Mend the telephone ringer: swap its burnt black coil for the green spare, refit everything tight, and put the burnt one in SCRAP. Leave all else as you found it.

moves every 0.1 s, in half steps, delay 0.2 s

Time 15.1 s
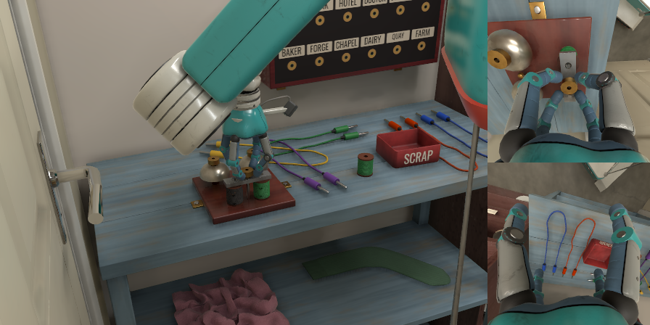C527 R627585493500600500402500522126t500427623i572500623m500572623r428500623e671535435 L495610463499600500582501443028t500520623i521500623m500479623r479500623e480551393

L498498499498606499500
L498496499501606498500
L501496498501606498500
L501498498500606500500
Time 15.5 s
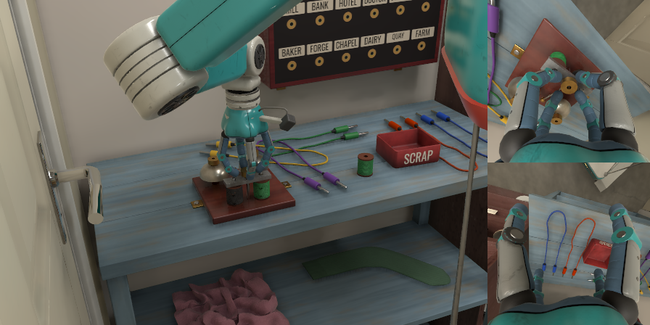C527 R627585493500600500402500522126t500427623i572500623m500572623r428500623e671535435 L495610463500600500515500401030t500522623i522500623m500478623r478500623e473541396

L500498500500606500500
L498498499501606498500
L498496499499606497500
L500496500500608500500
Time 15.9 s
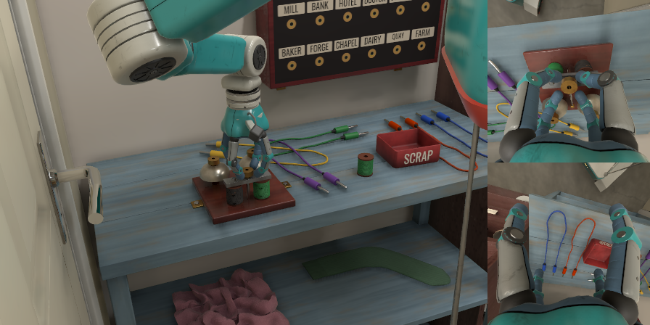C527 R627585493500600500402500522126t500427623i572500623m500572623r428500623e671535435 L495610463499600500439500421030t500522623i522500623m500478623r478500623e468532401

L500498500500606500500
L501498498501606498500
L499496497501606498500
L499496497500606500500
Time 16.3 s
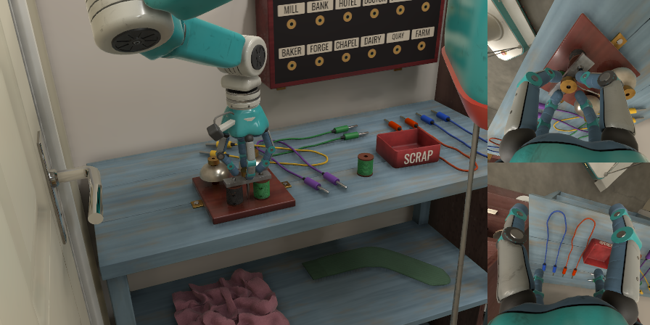C527 R627585493500600500402500522126t500427623i572500623m500572623r428500623e671535435 L495610464500600500400500490030t500522623i522500623m500478623r478500623e465525406

L498498499500608500500
L500498500498606499500e498484513
L500498500498606499500
L500496500501606498500
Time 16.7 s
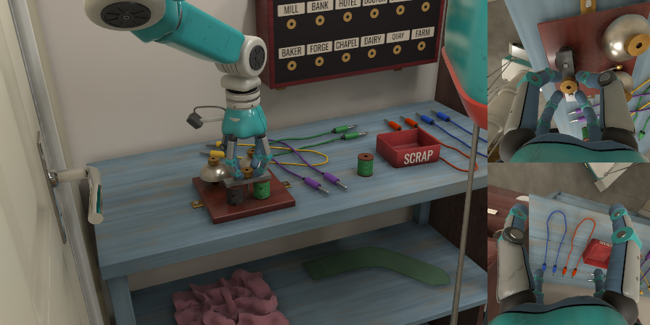C527 R627585493500600500402500522126t500427623i572500623m500572623r428500623e671535435 L495610463500600500425500566030t500522623i522500623m500478623r478500623e463518411

L499496497501606498500
L499498497500608500500
L501500498500586500500t500496500i496500500m500504500r505500500
L500500500501548498500
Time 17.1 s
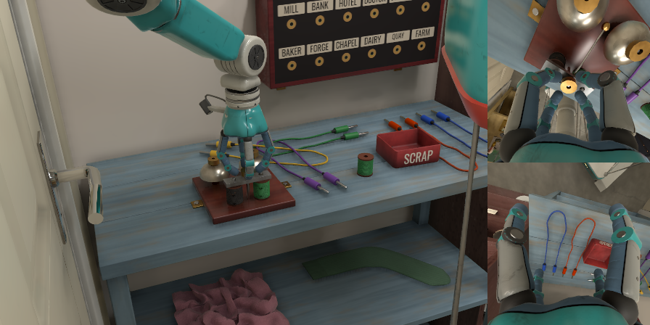C527 R627585493500600500402500522126t500427623i572500623m500572623r428500623e671535435 L495610463500600500496500600030t500522623i522500623m500478623r478500623e463514414

L500500500501518498500t500496500i496500500
L498498499500506500500t500496500i495500500m500504500r505500500
Lt500496500i495500500m500504500r505500500
Lt500496500i495500500m500504500r505500500
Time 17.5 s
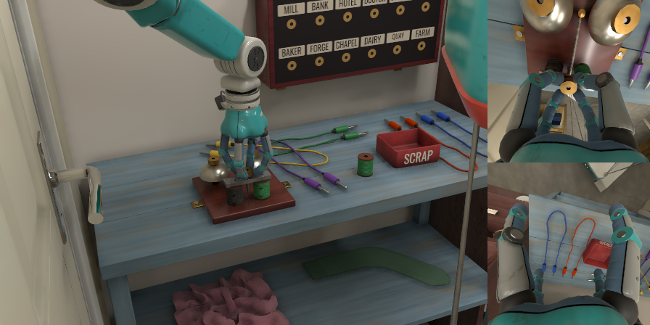C527 R627585493500600500402500522126t500427623i572500623m500572623r428500623e671535435 L495610464500600500528500596023t500518623i518500623m500482623r482500623e463513415

Lt500500499i499500499m500501500r502500499
L499498497500474500500t500489494i483500490m500517491r518500490
L499500497500430500500t500481488i471500480m500528481r530500479
L500498500499400502500t500479487i469500478m500530479r532500477
L500496500499392502500t500481489i472500481m500527482r529500480e501524481
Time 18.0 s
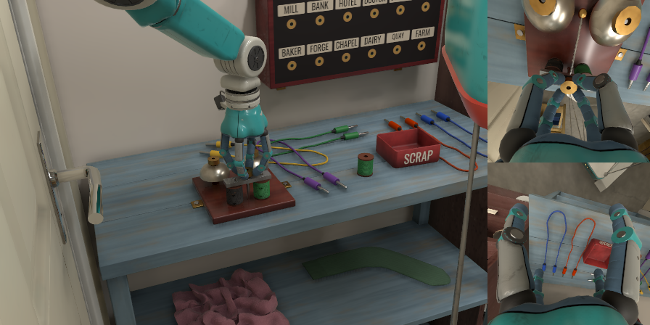C527 R627585493500600500402500522126t500427623i572500623m500572623r428500623e671535435 L495610463500600500521500598019t500516622i516500623m500484623r484500624e463513415

L501496498500390500500t500482489i473500482m500526483r528500481
L501496498502390501500t500483490i474500483m500525483r527500482
L501496498501390503500t500484491i475500484m500524485r526500483
L500496500499390502500
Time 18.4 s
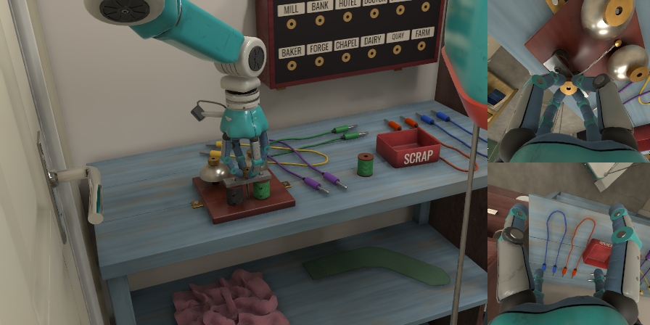C527 R627585493500600500402500522126t500427623i572500623m500572623r428500623e671535435 L495610463500600500445500584016t500514622i515500622m500485622r485500623e463517412

L500498500500390500500r525500484
L500496500500390500500i476500485e507530476
L500496500500390500500m500523485
L500498500499390502500
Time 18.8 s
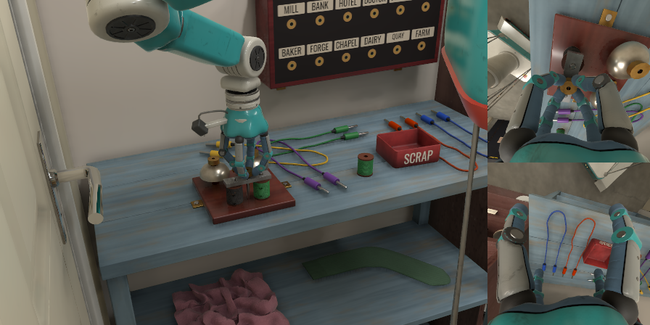C527 R627585493500600500402500522126t500427623i572500623m500572623r428500623e671535435 L495610463500600500401500515016t500515622i515500622m500485622r485500623e464522408

L500496500499390502500
L500496500502390501500
L500498500502390501500
L500498500500390500500e522544479
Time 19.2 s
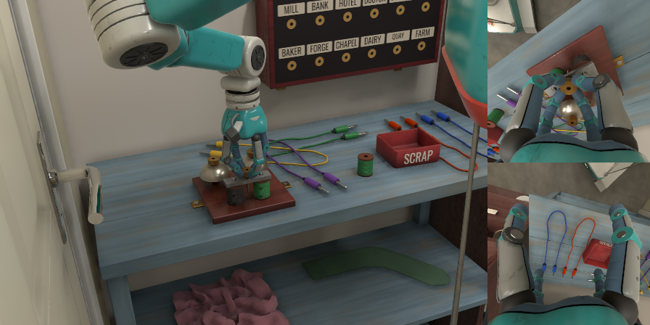C527 R627585493500600500402500522126t500427623i572500623m500572623r428500623e671535435 L495610463500600499423500437016t500515622i515500622m500485622r485500623e466529403

L500496500500390500500
L502498501499392502500
L502498501499392502500
L500496500500390500500
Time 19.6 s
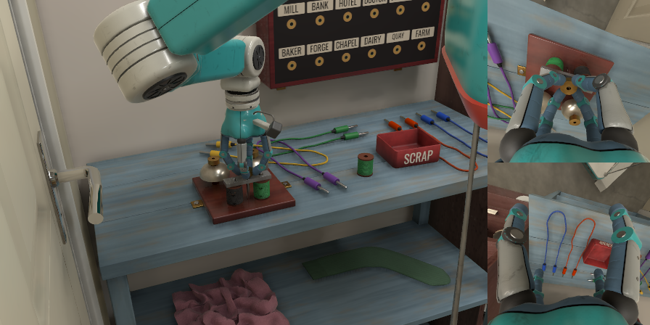C527 R627585493500600500402500522126t500427623i572500623m500572623r428500623e671535435 L495610463500600500495500400016t500515622i515500622m500485622r485500623e470538398

L500496500500390500500t500484491m500522486
L502498501502390501500
L502498501501390503500
L502496501500390500500
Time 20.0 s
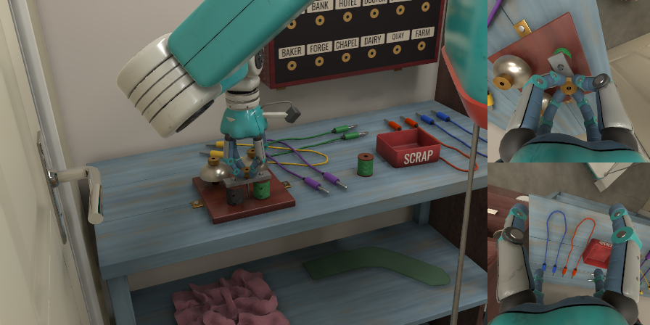C527 R627585493500600500402500522126t500427623i572500623m500572623r428500623e671535435 L495610463500600500571499430016t500515622i515500622m500485622r485500623e477547394

L502498501500392500500
L502498501500392500500
L502496501500390500500
L502496501499390502500
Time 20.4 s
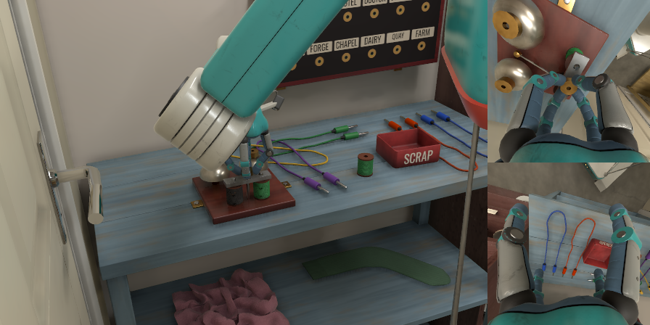C527 R627585493500600500402500522126t500427623i572500623m500572623r428500623e671535435 L495610463500600500600500506016t500515622i515500622m500485622r485500623e487557391

L502498501501408503500t500492496i487500494m500512494r513500493
L502498501502440501500t500501500i499500500m500501500r501500500
L502498501500468500500t500502500i501500500m500499500r499500500
L502498501t500503500i502500500m500498500r498500500
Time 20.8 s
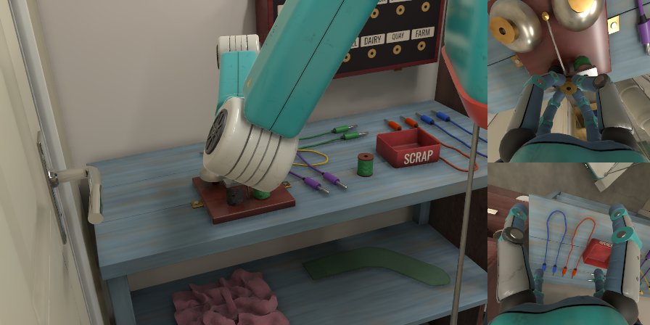C527 R627585493500600500402500522126t500427623i572500623m500572623r428500623e671535435 L495610463500600500566500575017t500515622i515500622m500485622r485500623e500565391

Lt500503499i503500499m500497499r497500499
Lt500503500i503500500r497500500
Li503500500m500498500r497500500
L500496500500526500500i502500500
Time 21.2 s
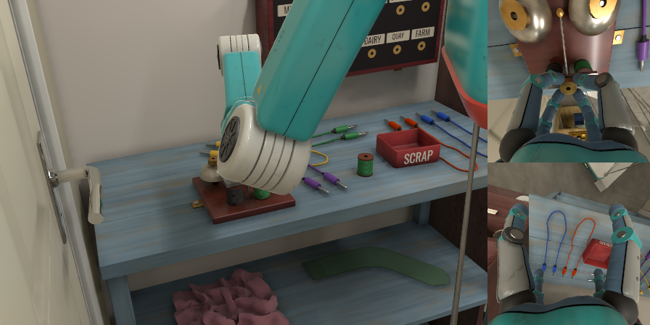C527 R627585493500600500402500522126t500427623i572500623m500572623r428500623e671535435 L495610463500600500555500584023t500518622i517500623m500482623r482500623e502567392

L498496499500570500500m500499500r499500500
L498496499500598500500e440464492
L499498497501608498500
L499498497501610498500t500501500i501500500r499500500
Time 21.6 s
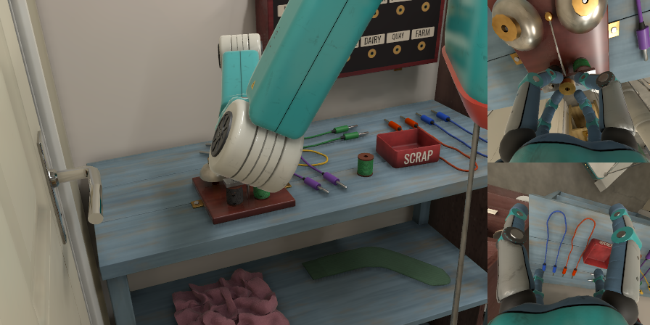C527 R627585493500600500402500522126t500427623i572500623m500572623r428500623e671535435 L495610464500600500574500567027t500520622i520500623m500479623r480500623e498565392

L499498497501610498500t500502501i502500501m500499501r498500500
L500496500501608498500
L498498499500608500500m500499501
L498498499500610500500t500501500i501500500
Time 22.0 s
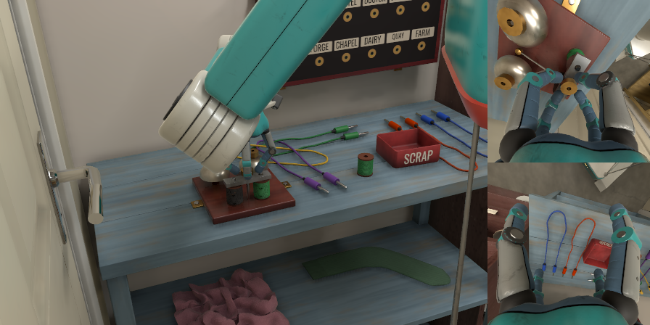C527 R627585493500600500402500522126t500427623i572500623m500572623r428500623e671535435 L495610464500600500600500491028t500520622i521500623m500479622r479500623e486555392

L501498498501610498500
L501496498501610498500
L498496499500610500500
L498498499500608500500
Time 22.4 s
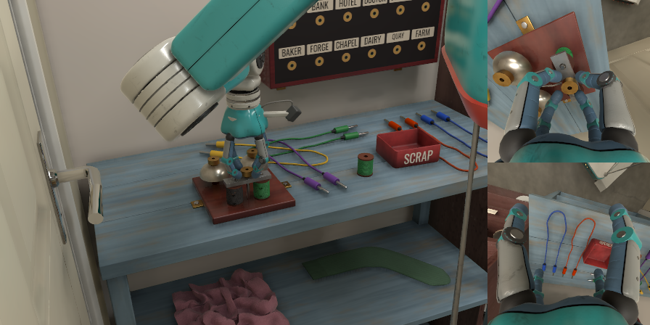C527 R627585493500600500402500522126t500427623i572500623m500572623r428500623e671535435 L495610464500600500560500420030t500522623i522500623m500478623r478500623e476546394

L500498500498608499500
L500498500499610497500
L500498500501610498500
L499496497501610498500
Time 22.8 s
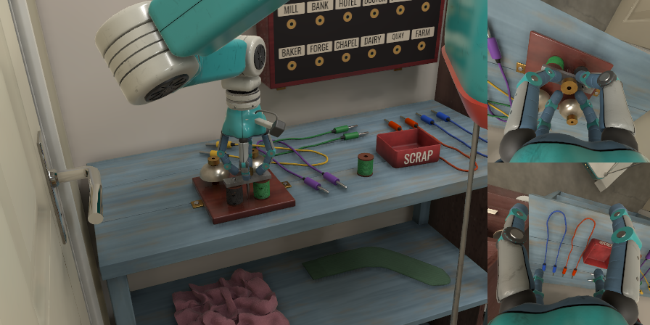C527 R627585493500600500402500522126t500427623i572500623m500572623r428500623e671535435 L495610463499600500481500402031t500522623i522500623m500478623r478500623e470536399

L499496497500610500500
L500498500500610500500
L500498500500608500500
L498496499501608498500
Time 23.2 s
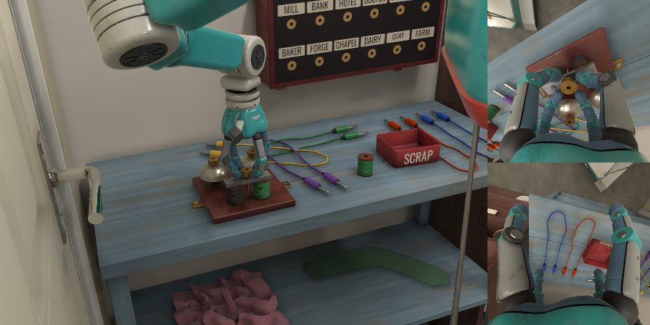C527 R627585493500600500402500522126t500427623i572500623m500572623r428500623e671535435 L495610463500600500414500449031t500522623i522500623m500478623r478500623e466527404

L499496497499610497500
L501498498500610500500
L500498500500610500500
L500498500501610498500
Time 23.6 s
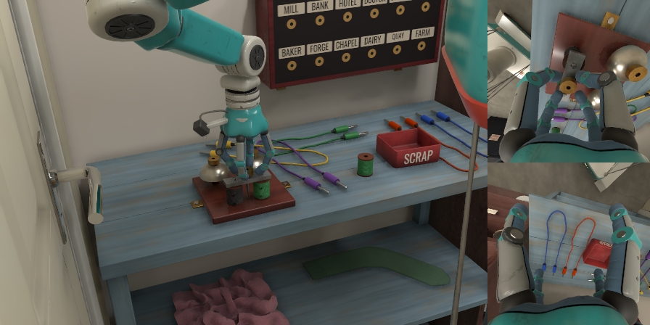C527 R627585493500600500402500522126t500427623i572500623m500572623r428500623e671535435 L495610463500600500404500529031t500522623i522500623m500478623r478500623e464520409

L498498499501610498500
L499498497500610500500e499488512
L501496498500610500500
L501498498498590499500t500495500i495500500m500505500r505500500
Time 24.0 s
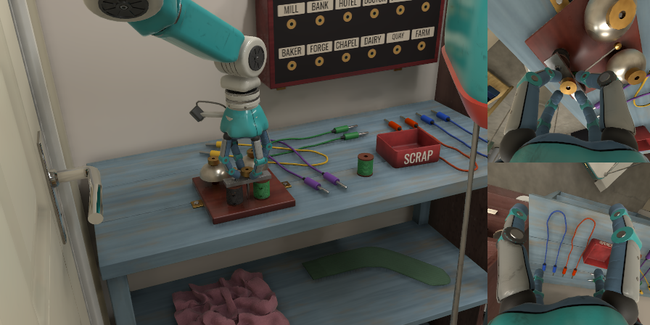C527 R627585493500600500402500522126t500427623i572500623m500572623r428500623e671535435 L495610463500600500458500591031t500522623i522500623m500478623r478500623e463515413

L500498500500558500500
L498500499501530498500i495500500m500505500r505500500
Lt500495500i495500500m500505500r505500500
L498498499500502500500t500495500i495500500m500501500r505500500
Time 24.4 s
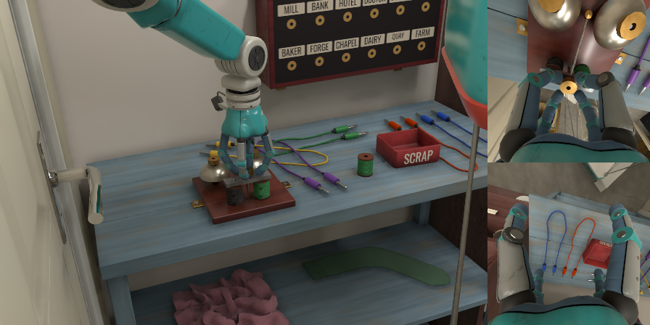C527 R627585493500600500402500522126t500427623i572500623m500572623r428500623e671535435 L495610463499600500522500598025t500519623i520500623m500481623r480500623e463513415

Lt500498499i495500498m500505498r505500498
Lt500491495i486500492m500515492r514500492
L499498497500474500500t500485490i477500485m500525485r523500485
L501498498500430500500t500483490i475500484m500526484r525500484
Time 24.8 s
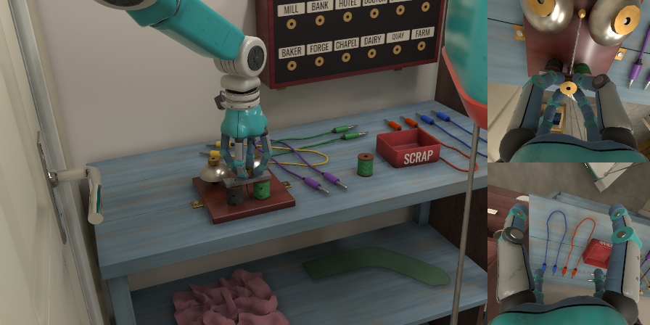C527 R627585493500600500402500522126t500427623i572500623m500572623r428500623e671535435 L495610464500600500527500596021t500516624i517500624m500482624r483500624e463513415

L500496500499400502500i476500485
L501496498499392502500t500485491
L501496498502390501500e502522480
L500496500502390501500m500524485
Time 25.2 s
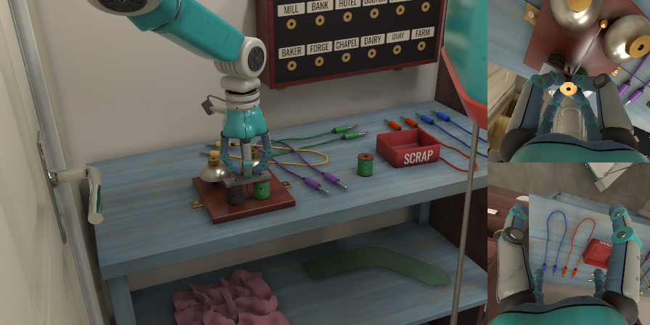C527 R627585493500600500402500522126t500427623i572500623m500572623r428500623e671535435 L495610464500600500482500598017t500515622i515500622m500484623r484500622e463515414

L500496500500390500500
L500494500499390502500
L500496500499390502500
L500496500500390500500
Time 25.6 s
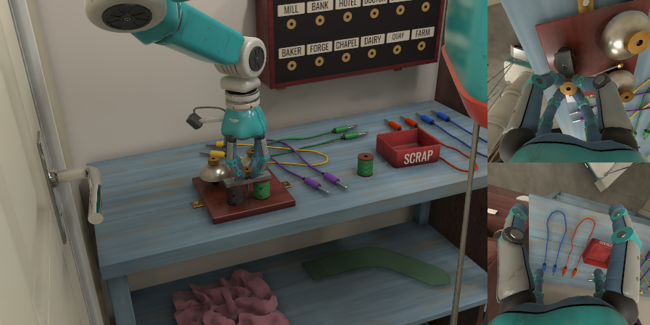C527 R627585493500600500402500522126t500427623i572500623m500572623r428500623e671535435 L495610463500600500415500553017t500515622i515500622m500484623r485500622e464519410

L500494500502390501500e507532476
L502494501501392503500
L502496501499392502500
L502496501500390500500
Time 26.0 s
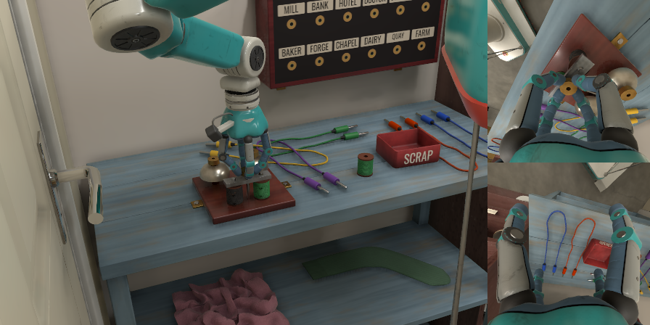C527 R627585493500600500402500522126t500427623i572500623m500572623r428500623e671535435 L495610463500600500404500472017t500515622i515500622m500484623r485500622e465525405

L500494500502390501500
L500494500502390501500
L502494501500390500500e524544475
L502494501500390500500
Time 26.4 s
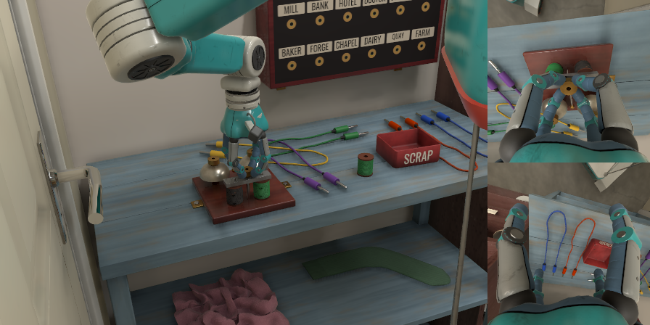C527 R627585493500600500402500522126t500427623i572500623m500572623r428500623e671535435 L495610463500600500456500410017t500515622i515500622m500485622r485500622e468533401

L502494501500390500500
L502494501499390502500
L502494501499390502500
L502494501502390501500
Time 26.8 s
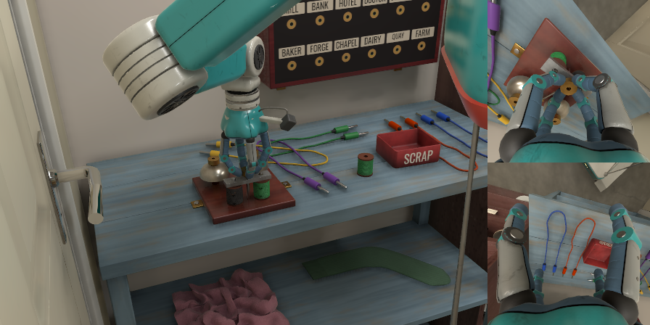C527 R627585493500600500402500522126t500427623i572500623m500572623r428500623e671535435 L495610463500600500538500407017t500515622i515500622m500485622r485500622e473542396

L502494501502390501500
L502494501500392500500
L502494501500392500500
L502494501499390502500
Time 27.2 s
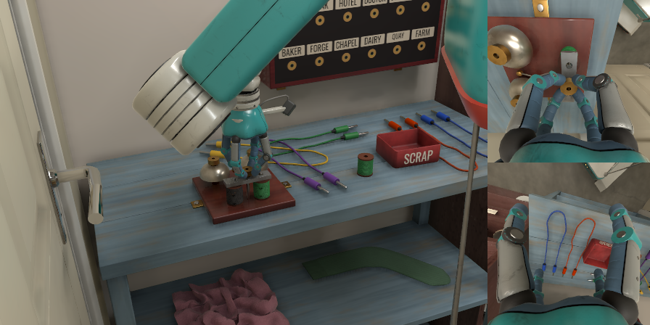C527 R627585493500600500402500522126t500427623i572500623m500572623r428500623e671535435 L495610463500600500594500466017t500515622i515500622m500485622r485500622e482552392

L502494501499390502500
L502494501502392501500
L502494501502410501500t500492496i488500494m500513494r512500494
L502494501500440500500t500501500i499500500m500501500r501500500
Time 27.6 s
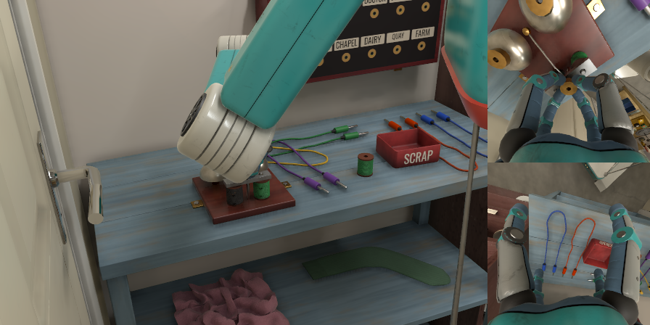C527 R627585493500600500402500522126t500427623i572500623m500572623r428500623e671535435 L495610463500600499588500548017t500515622i515500622m500485622r485500622e493561391

L502494501500468500500t500502500i501500500m500499500r499500500
L502496501500488500500t500503500i502500500m500498500r498500500
L502496501t500503499i503500499m500497499r497500499
Lt500502500
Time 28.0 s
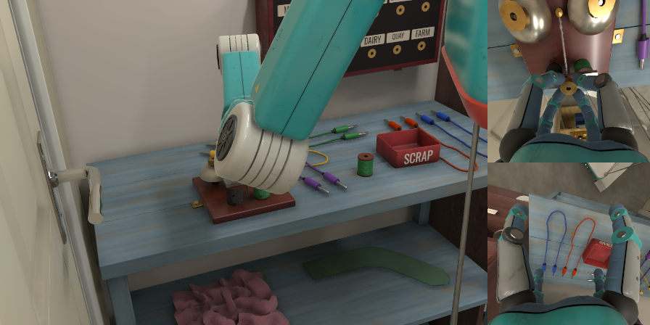C527 R627585493500600500402500522126t500427623i572500623m500572623r428500623e671535435 L495610463500600500554500584021t500517623i517500623m500483623r483500623e502566392

hold
L501498498500526500500e479490495
L501498498500570500500
L499498497500598500500
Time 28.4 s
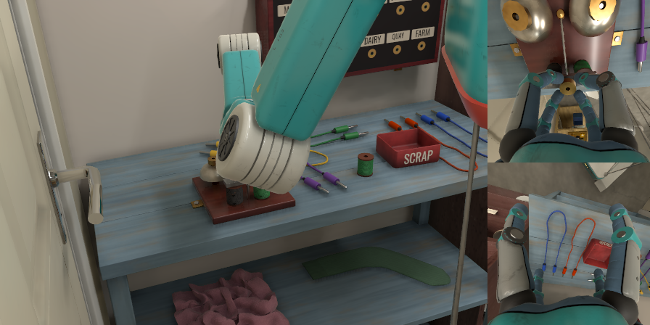C527 R627585493500600500402500522126t500427623i572500623m500572623r428500623e671535435 L495610464500600500554500584026t500519622i519500622m500480623r480500622e502566392

L499498497501608498500t500501500i502500500m500499500r499500500
L499498497501610498500t500502501i502500501r499500501
L499498497500610500500e443454505
L498498499500608500500r499500501
